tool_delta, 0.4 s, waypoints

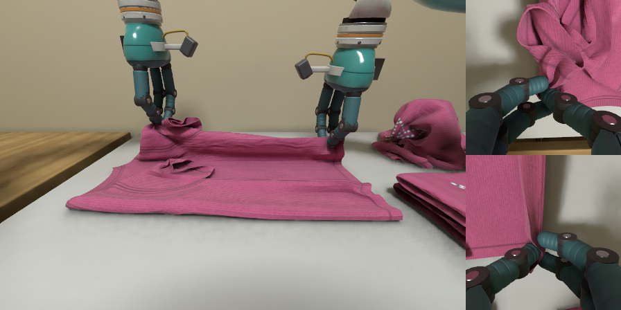R 182 110 350, 0 99 14, 1 -14 99, 0, tips 0 -10 144, 12 3 146, -12 1 146. L -140 76 372, 0 100 8, -19 8 -98, 0, tips 0 6 144, 12 -4 147, -12 4 143. Base. Head 0 23. Camera 171, 0 39 92, 100 0 0

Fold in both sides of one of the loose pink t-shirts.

R499483502496500500501t500527484i500479488m500477486 L504530504503498519501t500474483i500524486m500515490
